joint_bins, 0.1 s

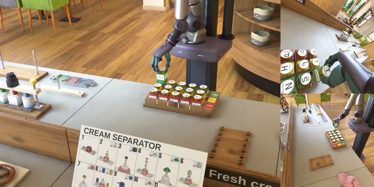R joints 47 9 52 150 78 -31 -45, 337 -50 149, 0 -1 -100, 79 -61 0, 31, tips 15 21 124, 24 67 126, 6 68 125, -10 43 56, -22 42 51. Torso joints 672. Base. Camera 1737 701 881, -74 -47 -48, -51 86 -5

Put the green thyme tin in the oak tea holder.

127 138 126 130 111 120 143 42 128 128 128 128 128 128 128 128 128 128 128 128 128 128 128 128 128 128 128
